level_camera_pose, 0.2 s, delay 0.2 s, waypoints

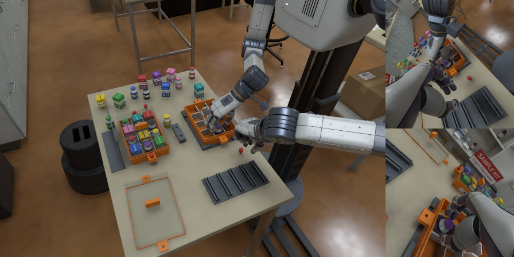R 100 700 676, -11 99 6, -91 -8 -40, 36, tips 15 21 124, 24 72 125, 6 72 125, -10 41 64, -22 39 58. L 180 608 507, 0 100 0, 35 0 -94, 16, tips 15 -32 125, 24 -62 126, 6 -62 125, -10 -40 66, -21 -39 59. Base. Camera 761, 0 72 69, 100 0 0
R525675419489599506409492460036t500500500i500500500m500500500r500500500l500500500 L545652377500600500535500406016t500500500i500500500m500500500r500500500l500500500 B500500500

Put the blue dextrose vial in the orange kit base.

R523669421489599506409492460036i500501500r500499502 L545652377500600501535501406016r500500499
